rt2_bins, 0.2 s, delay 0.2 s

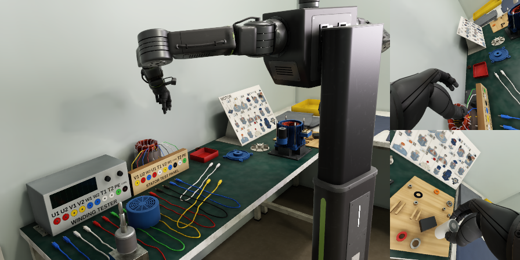R 378 -575 139, -1 1 -100, 100 -9 -1, 23, tips 13 21 104, 20 56 105, 6 56 105, -8 34 50, -18 34 45. L 511 318 324, 0 1 -100, -75 66 0, 44, tips 13 -11 105, 20 -68 105, 5 -68 105, -8 -34 55, -18 -33 50. Base. Camera -664 909 627, 81 -50 -29, -54 -84 -8

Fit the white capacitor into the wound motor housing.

0 131 158 149 128 127 136 229 128 128 128 128 128 128 128 128 128 128 128 128 128 128 128 128 128 128 128 128 128 115 128 128 128 128 128 128 128 128 128 128 128 128 128 128 128 128 128 128
